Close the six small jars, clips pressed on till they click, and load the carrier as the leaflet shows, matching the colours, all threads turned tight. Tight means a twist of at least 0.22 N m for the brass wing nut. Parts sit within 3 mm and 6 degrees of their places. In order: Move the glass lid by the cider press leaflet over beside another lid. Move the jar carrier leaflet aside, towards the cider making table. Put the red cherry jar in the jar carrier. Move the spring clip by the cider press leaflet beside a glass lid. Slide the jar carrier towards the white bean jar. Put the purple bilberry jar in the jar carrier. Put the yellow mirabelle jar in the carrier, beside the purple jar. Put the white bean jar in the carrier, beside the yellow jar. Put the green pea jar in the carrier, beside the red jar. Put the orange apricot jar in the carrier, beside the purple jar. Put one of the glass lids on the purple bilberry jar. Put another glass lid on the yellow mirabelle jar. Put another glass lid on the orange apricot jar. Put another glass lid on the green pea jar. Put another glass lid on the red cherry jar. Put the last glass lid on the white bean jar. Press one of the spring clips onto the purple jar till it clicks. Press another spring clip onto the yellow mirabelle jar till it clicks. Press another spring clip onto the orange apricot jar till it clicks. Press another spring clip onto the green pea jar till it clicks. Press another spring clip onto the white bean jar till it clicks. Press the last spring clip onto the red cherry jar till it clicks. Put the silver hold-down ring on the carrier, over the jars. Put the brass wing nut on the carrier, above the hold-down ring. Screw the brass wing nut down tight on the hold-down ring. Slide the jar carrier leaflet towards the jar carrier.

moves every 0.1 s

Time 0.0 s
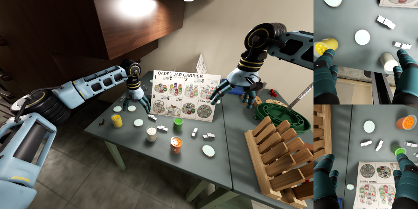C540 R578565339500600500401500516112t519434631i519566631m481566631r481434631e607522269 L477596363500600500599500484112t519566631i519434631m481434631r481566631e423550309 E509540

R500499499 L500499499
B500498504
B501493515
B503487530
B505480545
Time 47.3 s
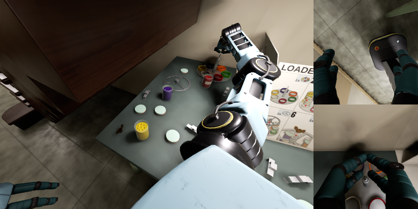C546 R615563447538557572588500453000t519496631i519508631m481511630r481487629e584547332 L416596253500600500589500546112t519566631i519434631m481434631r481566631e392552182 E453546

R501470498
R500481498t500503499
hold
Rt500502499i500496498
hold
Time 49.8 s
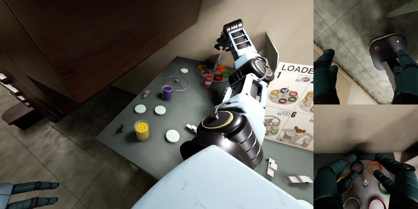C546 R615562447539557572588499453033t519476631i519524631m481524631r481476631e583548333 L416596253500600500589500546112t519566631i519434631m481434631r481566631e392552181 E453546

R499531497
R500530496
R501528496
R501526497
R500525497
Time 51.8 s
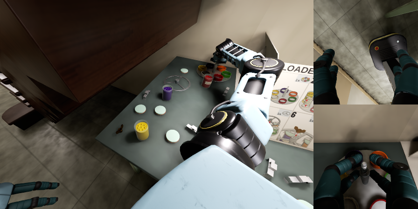C546 R616581446539557572588500453011t519487631i519514631m481514631r481480631e586545330 L416596253500600500589500546112t519566631i519434631m481434631r481566631e392552181 E453546

Rt500504500i500496500m500501500
Rt500504500i500496500
Rt500504500i500496500
Rt500504500i500496500
Rt500504500i500496500
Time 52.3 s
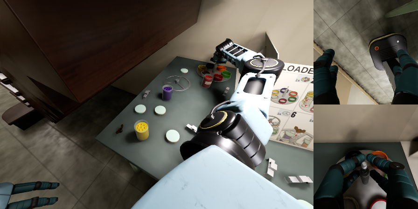C546 R615581446539557572588500453000t519493631i519508631m481515631r481480631e586545330 L416596253500600500589500546112t519566631i519434631m481434631r481566631e392552181 E453546

Rt500503500i500496500
Rt500503498i500494497m500492497r500507498
Rt500513493i500479488m500477489r500523491
Rt500501500i500499500m500499500r500501500
Rt500502500i500496499m500496499r500503499
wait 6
Ri500496498
hold
hold
R500497498
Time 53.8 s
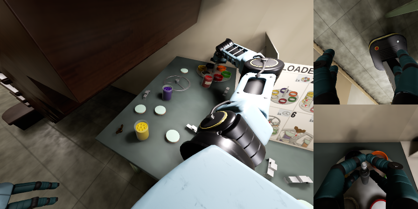C546 R615581446539557572588500453000t519494631i519507631m481514631r481481631e586545330 L416596253500600500589500546112t519566631i519434631m481434631r481566631e392552181 E453546

R500495499
R500493499t500502498
R500492498
Rt500502499
hold
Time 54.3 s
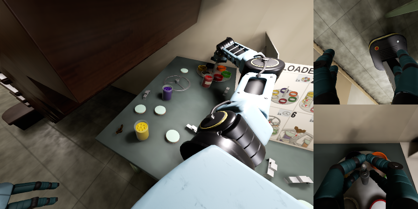C546 R616580446539558572588500453000t519494631i519507631m481513631r481481631e586544330 L416596253500600500589500546112t519566631i519434631m481434631r481566631e392552181 E453546

hold
Rt500502499
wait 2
Rt500500499i500498498m500497498r500503499
Rt500494500i500506499m500501499r500501499
Rt500486501i500514501m500506500r500498500
Rt500485501i500515501m500508500r500497500
hold
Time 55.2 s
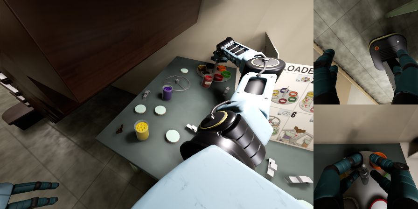C546 R616579446539557572588500453020t519481631i519517631m481518631r481480631e586544330 L416596253500600500589500546112t519566631i519434631m481434631r481566631e392552181 E453546

Rt500496500
Ri500502500
Rt500501500i500499500
R499501497t500500499i500501500m500501500r500499500
R497507494t500500499
R495512491t500499500i500501500
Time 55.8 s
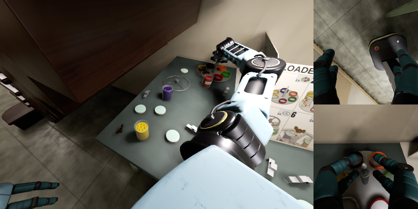C546 R615580446539557572588500453029t519478631i519522631m481522631r481478631e587544330 L416596253500600500589500546112t519566631i519434631m481434631r481566631e392552181 E453546

R494517489e507495492
R494517488e507495492
R495517488e506496494
R496514490e503494495
Re501497499
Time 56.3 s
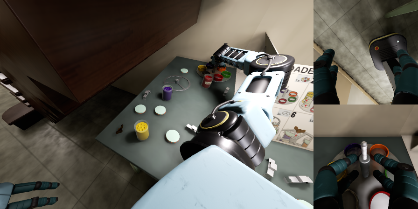C546 R613587442539557572588500453030t519477631i519523631m481523631r481477631e589541327 L416596253500600500589500546112t519566631i519434631m481434631r481566631e392552181 E453546

hold
hold
Rt500505500i500495500m500496500r500504500
hold
Rt500505500i500495500m500496500r500504500
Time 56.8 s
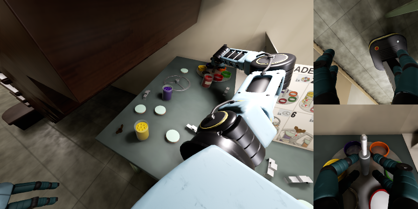C546 R613588441539557572588500453023t519480631i519520631m481520631r481480631e589540327 L416595253500600500589500546112t519566631i519434631m481434631r481566631e392552181 E453546

Rt500505500i500495500m500496500r500504500
Rt499500500i500495500m500496500r500504500
Rt500499500i500495500m500496500r500504500
Ri500499500m500496501r500504501
Rm500496500r500504500
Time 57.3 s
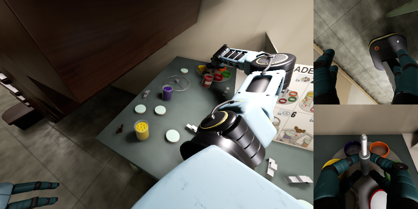C546 R613588441539558572588500453018t518481631i519515632m481515631r481485631e589540327 L416595253500600500589500546112t519566631i519434631m481434631r481566631e392552182 E453546

Rm500495500r500505500
Rm500495500r500505500
Rm500495500r500505500
Rm500495500r500505500
Rm500495500r500505500
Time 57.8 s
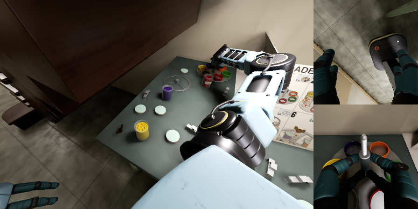C546 R613588441539558572588500453019t519481631i519515631m481508631r481492631e589540327 L416596253500600500589500546112t519566631i519434631m481434631r481566631e392552182 E453546

Rt500513495i500481492m500484491r500516491
Rt500525488i500465479m500469477r500531477
Rt500531482i500457466m500461464r500540464
Rr500538465
hold
Ri500458466m500462466r500538465
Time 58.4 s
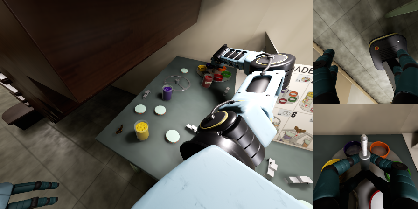C546 R613588441539558572588500453012t519484630i519512630m481504630r481495630e589541326 L416595253500600500589500546112t519566631i519434631m481434631r481566631e392552181 E453546

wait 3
R499496497
R499494497
R499491497
R499489497
R499486497
R500484497
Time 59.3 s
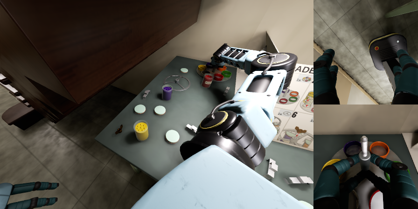C546 R612588441538559571588500453012t518484630i519512631m481504630r481495630e589540325 L416595253500600499589500546112t519566631i519434631m481434631r481566631e392552180 E453546

R500484497
R500484496
hold
hold
hold
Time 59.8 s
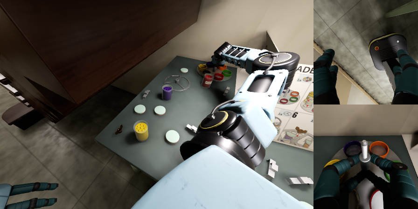C546 R612586441538559571588500453012t518485630i519512631m481504630r481495630e589539325 L416595252500600500589500546112t519566631i519434631m481434631r481566631e392552179 E453546

R498486494
hold
hold
hold
hold
hold
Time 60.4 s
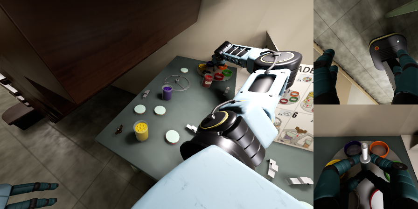C546 R612585440538559571588500453011t518485630i519512631m481504630r481495630e589538324 L416595252500600499589500546112t519566631i519434631m481434631r481566631e392552179 E453546

hold
R498489495
R498488494
hold
R498489495503500499500
hold
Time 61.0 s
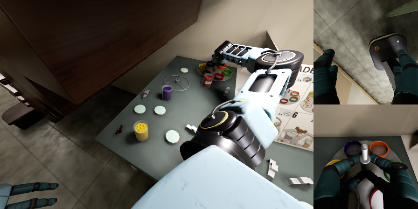C546 R612584440538559571588500453011t518485630i519512631m481504630r481495630e589538324 L416595252500600499589500546112t519566631i519434631m481434631r481566631e392552179 E453546

R499491495503500498500
R499491495
hold
R499493496
R499495496
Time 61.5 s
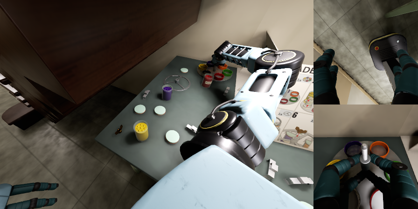C546 R612584440539558572588500453011t518485630i519512631m481504630r481496630e589538324 L416595252500600499589500546112t519566631i519434631m481434631r481566631e392552179 E453546

R499497496
R499498495
R498498495
R498498496
hold
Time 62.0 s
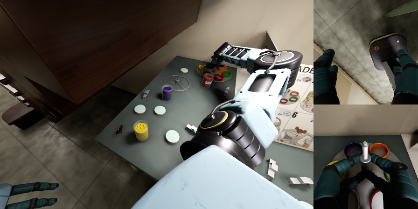C546 R612586440538559571588500453011t519486630i519513631m481505630r481496629e589538324 L416595252500600500589500546112t519566631i519434631m481434631r481566631e392552180 E453546

hold
hold
R499497497
R500505498502500499500t500522488i500465476m500469476r500531477
Rt500508497i500486494m500488494r500512494
Rt500499500i500501500m500501500r500499500
